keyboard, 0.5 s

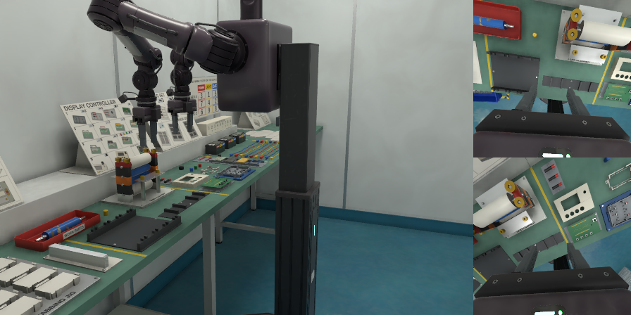R -215 266 1642, -1 100 0, 70 0 71, 60. L -306 267 1420, 0 100 0, 33 0 95, 60. Base. Camera 525, 0 22 97, 100 1 0

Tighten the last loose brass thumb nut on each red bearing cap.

esc
